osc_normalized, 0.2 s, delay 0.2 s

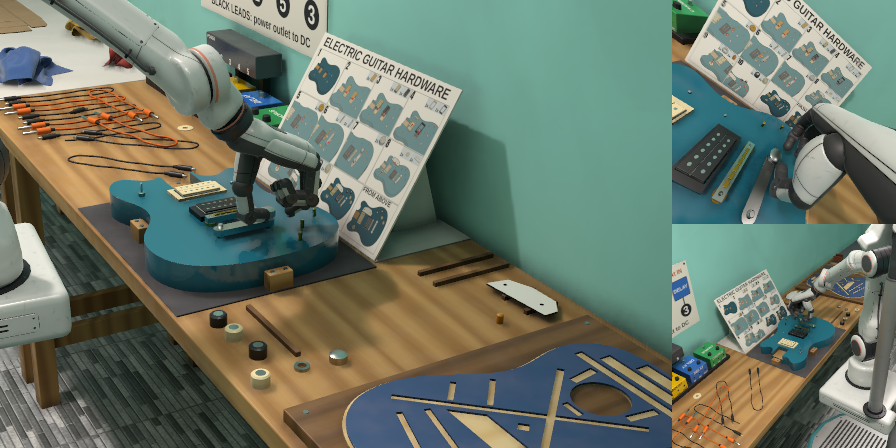R 510 -141 864, 4 0 -100, 99 9 4, 13, tips 25 42 154, 25 91 157, 9 62 105, -14 57 93, -30 55 84. Base. Camera -66 -1515 1520, 40 82 -41, 90 -43 2

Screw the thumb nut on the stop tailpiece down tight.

[-0.127, 0.022, 0.000, 0.000, 0.000, 0.000, 0.82, 0.006, 0.004, 0.001, 0.000, 0.000, 0.000, 0.000, 0.000, 0.000, 0.000, 0.000, 0.000, 0.000, 0.000, 0.000, 0.000, 0.000, 0.000]
